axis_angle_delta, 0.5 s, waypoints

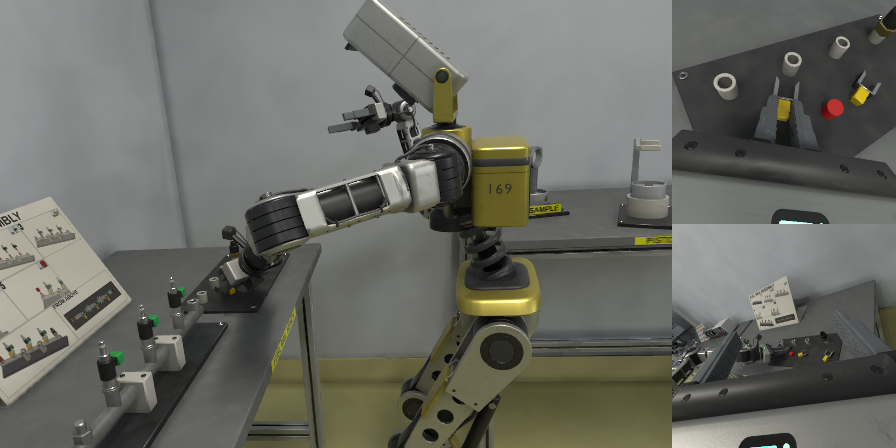R 351 -305 348, 77 63 -7, 58 -74 -34, 110. L 538 103 17, 69 -37 -63, -47 -88 0, 16. Base. Camera -28 1153 472, 26 -93 -27, -96 -25 -7

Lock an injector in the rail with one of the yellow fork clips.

left position: -0.4 1.0 3.1; rotation: 0.14 0.33 0.93 1.8; gripper: 0.0
base: 0.0 0.0 0.0
